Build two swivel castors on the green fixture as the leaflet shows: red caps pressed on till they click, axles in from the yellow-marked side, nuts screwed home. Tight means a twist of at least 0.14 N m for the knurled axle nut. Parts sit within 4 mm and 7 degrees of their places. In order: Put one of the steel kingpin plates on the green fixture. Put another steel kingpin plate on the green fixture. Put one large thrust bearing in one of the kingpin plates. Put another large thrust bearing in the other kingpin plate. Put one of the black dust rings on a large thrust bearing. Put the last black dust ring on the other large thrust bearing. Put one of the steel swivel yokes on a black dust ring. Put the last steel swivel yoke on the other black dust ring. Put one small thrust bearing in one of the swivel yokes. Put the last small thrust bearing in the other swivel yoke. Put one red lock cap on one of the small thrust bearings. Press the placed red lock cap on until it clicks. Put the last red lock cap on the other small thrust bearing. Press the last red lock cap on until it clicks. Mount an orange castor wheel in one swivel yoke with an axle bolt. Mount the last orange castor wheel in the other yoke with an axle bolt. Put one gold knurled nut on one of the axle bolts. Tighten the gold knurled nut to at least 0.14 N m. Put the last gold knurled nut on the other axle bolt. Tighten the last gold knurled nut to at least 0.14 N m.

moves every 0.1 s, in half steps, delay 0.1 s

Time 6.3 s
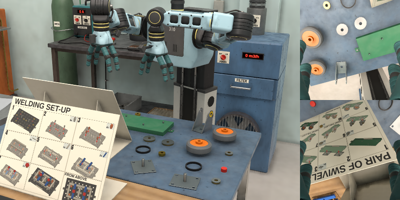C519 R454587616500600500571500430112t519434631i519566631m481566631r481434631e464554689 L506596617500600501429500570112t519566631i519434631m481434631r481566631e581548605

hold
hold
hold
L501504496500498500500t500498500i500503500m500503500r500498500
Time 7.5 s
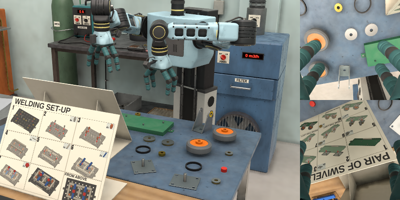C519 R455587616500600500571500430112t519434631i519566631m481566631r481434631e464554689 L510607601504600508421498561071t519543631i519456631m481456631r481545631e584553604

L523554427503482496500t500489500i500511500m500511500r500489500
L523554429504484498500t500488500i500511500m500511500r500489500
L523554429504484498500t500488500i500512500m500512500r500488500
L525552428502482498500t500494500i500512500m500512500r500488500e494512497
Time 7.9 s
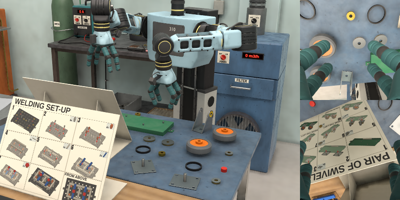C519 R455587616500600500571500430112t519434631i519566631m481566631r481434631e464554689 L514616589505599512415498553045t519529632i519468632m481468632r481533632e585557603

L525552428500482500500t500494500i500506500m500506500r500494500
L525552430498482500500i500506499m500506499r500494499
L525552430498484500500t500495499i500505499m500505499r500495499
L525552430496484501500t500491497i500513496m500513496r500487496
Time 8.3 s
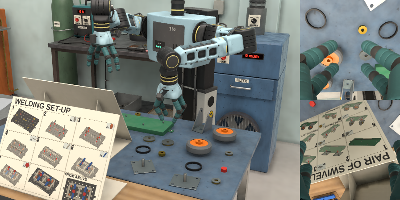C519 R455587616500600500571500430112t519434631i519566631m481566631r481434631e464554689 L518625576505599514410498544029t519522632i519477631m481477631r481524631e584560602

L525552430494482501500t500499500i500501500m500501500r500498500
L525552430492482501500t500502501
L526552432490482501500
L528550432490482503500t500502500
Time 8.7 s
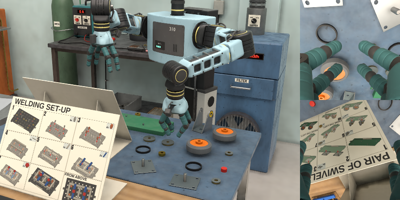C519 R455587616500600500571500430112t519434631i519566631m481566631r481434631e464554689 L523634564503599513406499535023t519520631i519480631m481480631r481519631e582563602

L528550432488484503500
L528550432486484502500
L528550434486484502500
L525546440486484502500
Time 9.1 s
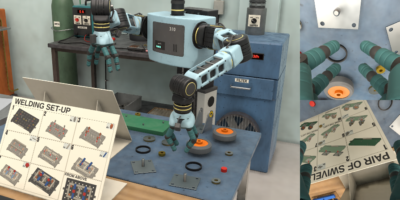C519 R455587616500600500571500430112t519434631i519566631m481566631r481434631e464554689 L527642554501600509404499527026t519521631i519479631m481479631r481520631e580567601

L523540447486486502500
L517532460488488502500
L512522470490492501500
L506512485
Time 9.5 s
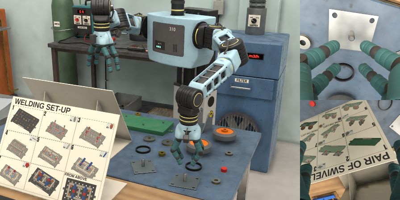C519 R455587616500600500571500430112t519434631i519566631m481566631r481434631e464554689 L531650544500600502402500519026t519521631i519479631m481479631r481521631e576571601

L503504494496498501500
hold
hold
hold
L498508512
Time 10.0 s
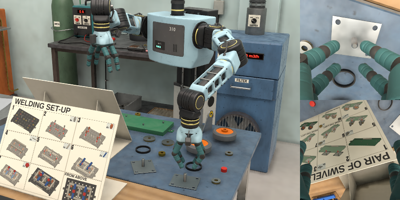C519 R455587616500600501571500430112t519434631i519566631m481566631r481434631e464554689 L532652541500600500401500516026t519521631i519479631m481479631r481521631e575572601

L494518519
L493534525
L493544527
L495546523
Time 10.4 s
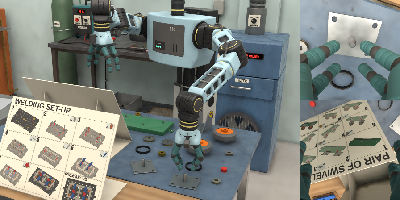C519 R455587616500600501571500430112t519434631i519566631m481566631r481434631e464554689 L531655544500600500401500516026t519521631i519479631m481479631r481521631e576573601

L496540517t500496500i500505500m500505500r500495500
L499530510
L501520506t500496500r500495500
L501512504t500496500i500505500m500505500r500495500
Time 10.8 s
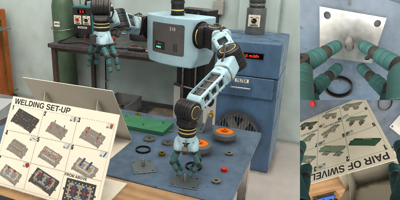C519 R455587616500600501571500430112t519434631i519566631m481566631r481434631e464554689 L531662546500600500401500517019t519517631i519482631m481482631r481517631e575576601

Lt500496500i500505500m500505500r500495500
Lt500496500i500505500m500505500r500495500
Lt500496500i500505500m500505500r500495500
Lt500496500i500499500m500505500r500495500
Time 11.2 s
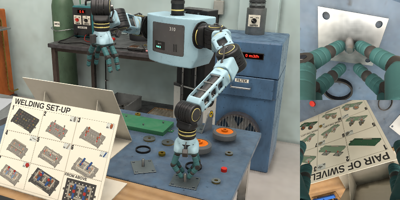C519 R455587616500600501571500430112t519434631i519566631m481566631r481434631e464554689 L531664546500600500401500516011t519514631i519486631m481487631r481512631e574577601

Lt500500501i500499500m500505500r500495500
Lt500501500m500505500r500495500
Lm500505500r500496500
Lt500496498i500506498m500503498r500496498
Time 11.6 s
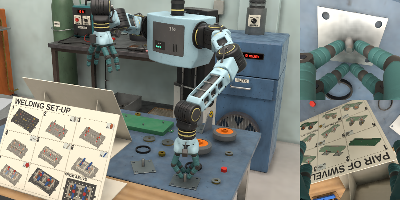C519 R455587616500600501571500430112t519434631i519566631m481566631r481434631e464554689 L530664546500600500401500516011t519512632i519485632m481492631r481507631e574577601

Lt500491497i500512495m500509495r500491495
Lt500488495i500518492m500514491r500485491
Lm500515492
Lm500514493
Lr500487493
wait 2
L501494504
hold
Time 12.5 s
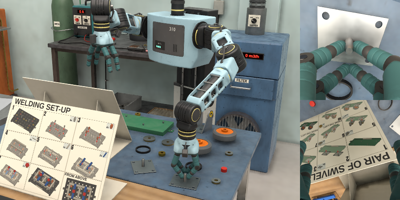C519 R455587616500600501571500430112t519434631i519566631m481566631r481434631e464554689 L531664546500600500401500516007t519510630i519488631m481494630r481505630e574577601

hold
L501490504
L501486504
L501478504
L501474504
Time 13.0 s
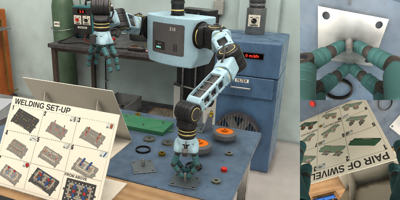C519 R455587616500600501571500430112t519434631i519566631m481566631r481434631e464554689 L531663546500600500401500517007t519510630i519488631m481494630r481505630e575576601

L501472504
L501474504
hold
L501488504
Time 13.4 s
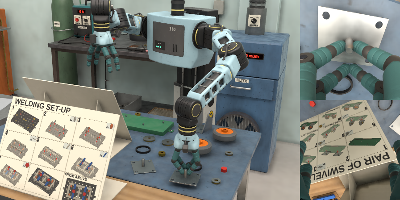C519 R455587616500600501571500430112t519434631i519566631m481566631r481434631e464554689 L531659546500600500401500516007t519510630i519488631m481494630r481505630e576575601

hold
hold
hold
R501494508 L501490504e490492497
R501482508e506482497 L501478504e490478499
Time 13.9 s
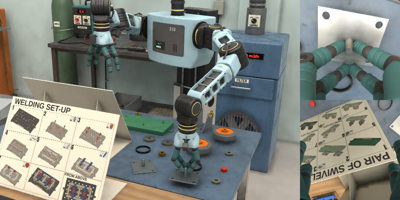C519 R455587616500600501571500430112t519434631i519566631m481566631r481434631e464554689 L531658546500600500401500516007t519510630i519488631m481494630r481505630e577574601

R501464508e506464497 L501460504e490460499
R503448508e508448497 L501444504e492450499
R501442510e508440499 L501436504e492444499
R501446510e508444499 L501442504e492450499
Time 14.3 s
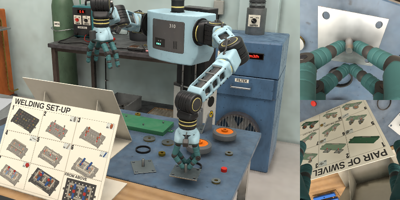C519 R455583615500600501571500430112t519434631i519566631m481566631r481434631e464549689 L531653546500600500401500516007t519510630i519488631m481494630r481505630e576568601

R501460508e504458499 L501456504e492462499
hold
hold
R501498508
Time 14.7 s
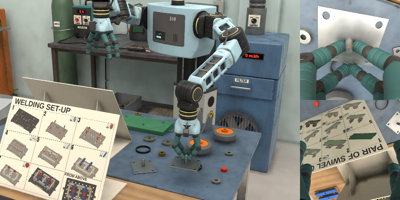C519 R455575616500600501571500430112t519434631i519566631m481566631r481434631e464542689 L531646546500600500401500516007t519510630i519488631m481494630r481505630e576561601

hold
L501494504
hold
hold
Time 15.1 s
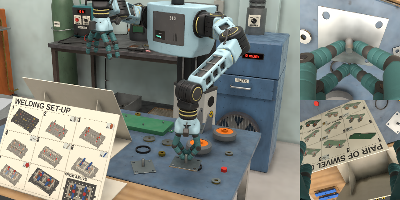C519 R455575615500600501571500430112t519434631i519566631m481566631r481434631e464542689 L531646546500600500401500517007t519510630i519488631m481494630r481505630e576561601

L496496517500500498500
L490498535501500496500
L482500567505502491500
L474504594509502489500
